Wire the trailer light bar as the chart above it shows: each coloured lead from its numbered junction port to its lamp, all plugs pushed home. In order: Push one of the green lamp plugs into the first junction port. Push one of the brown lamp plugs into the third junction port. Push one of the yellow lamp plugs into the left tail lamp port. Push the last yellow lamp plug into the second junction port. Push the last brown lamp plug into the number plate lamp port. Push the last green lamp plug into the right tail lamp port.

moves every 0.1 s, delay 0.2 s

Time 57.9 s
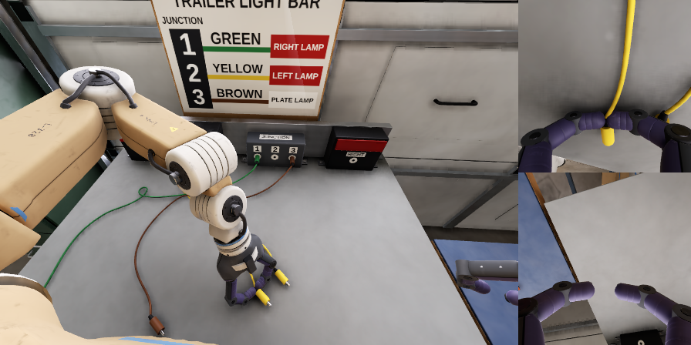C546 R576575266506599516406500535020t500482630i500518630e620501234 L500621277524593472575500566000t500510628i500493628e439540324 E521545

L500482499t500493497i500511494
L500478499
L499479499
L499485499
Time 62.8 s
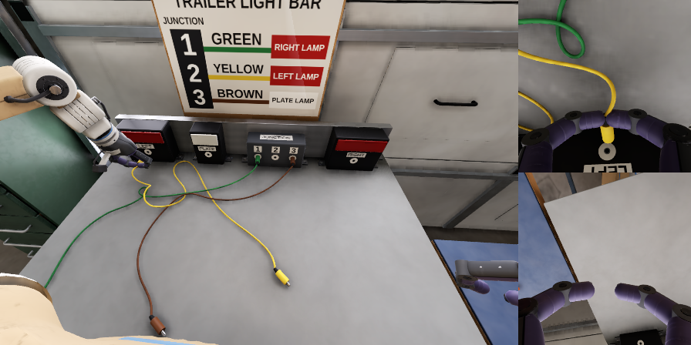C546 R576575266506599516406500535020t500482630i500518630e621501234 L409612361503596529400500509001t500510630i500493630e380536296 E521545

hold
hold
hold
L501498503498501500500
L502498508497502500500
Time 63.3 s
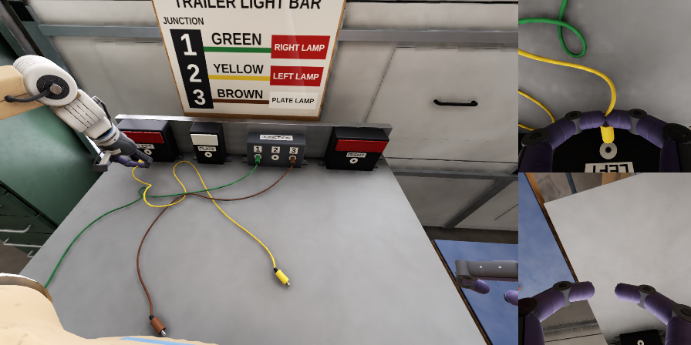C546 R576575266506599516406500535020t500482630i500518630e621501234 L410611361503596529400500509001t500510630i500493630e380536297 E521545

L503498509497502500500
L502498507
L501498506
L500498506
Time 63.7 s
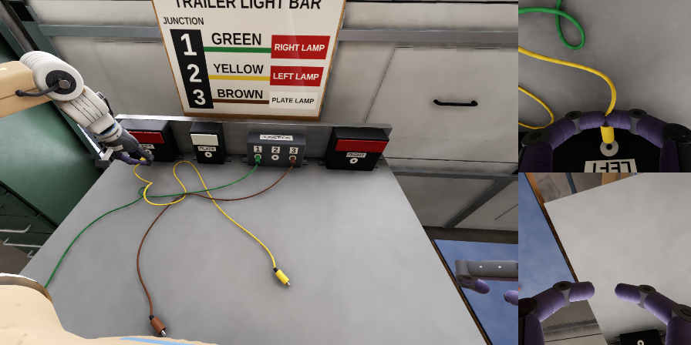C546 R576575266506599516406500535020t500482630i500518630e621501234 L410611364504597525401501512001t500510630i500493630e384535300 E521545

L501497505
L501497506
L502496507t500490494i500515491
L502496509t500489492i500518488
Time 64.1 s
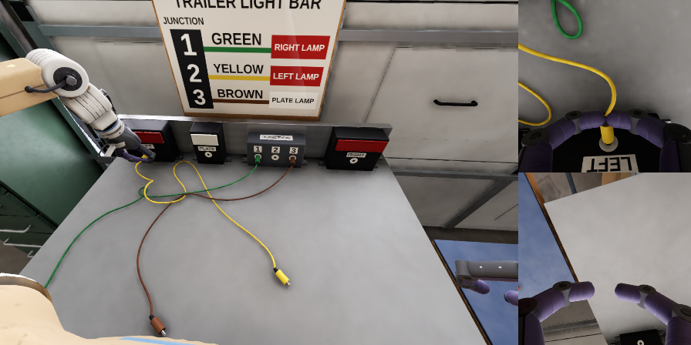C546 R576575266506599516406500535020t500482630i500518630e621501234 L410611367504597525401501512001t500510630i500492630e385535302 E521545

L502496509t500487491i500520486
L502496509t500486490i500522484
L502497506t500484489i500524482
Lt500484488i500525480
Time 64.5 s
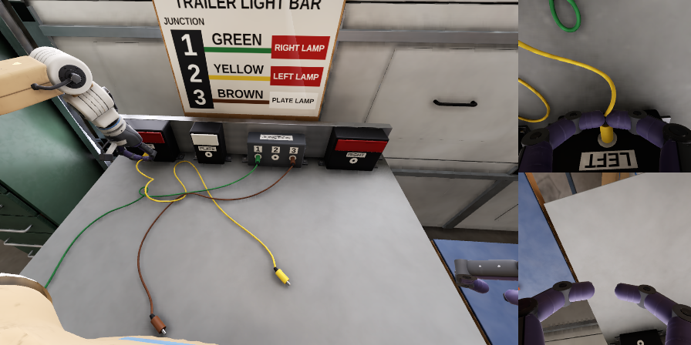C546 R576575266506599516406500535020t500482630i500518630e621501234 L410611369504597524401501512000t500509629i500492630e387535304 E521545

hold
hold
L502497502
L502498500
L501498498
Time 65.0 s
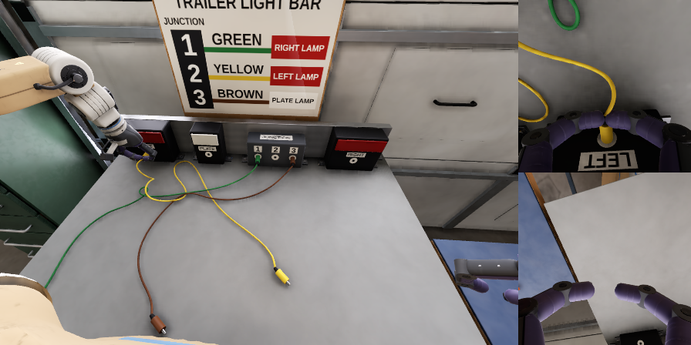C546 R576575266506599516406500535020t500482630i500518630e621501235 L410611369503597524401501511000t500509629i500492630e387535304 E521545

L501497497
hold
Lt500487491i500521485
Lt500490494i500516490
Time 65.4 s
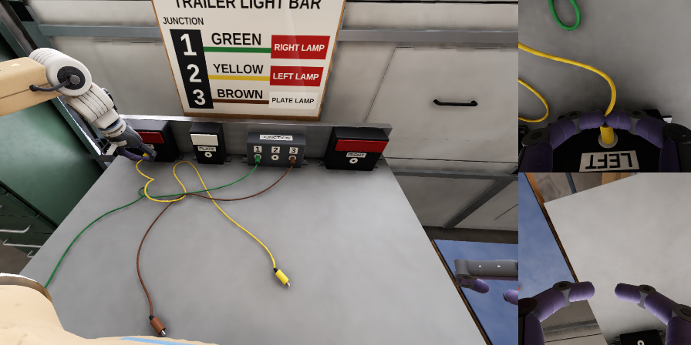C546 R576575266506599516406500535020t500482630i500518630e621501234 L410611368504597525401501511000t500509629i500493630e386535303 E521545

Lt500493496i500513493
L500498498t500492495i500514492
Lt500496496i500508494
Lt500503499i500498498
Lt500508500i500490500
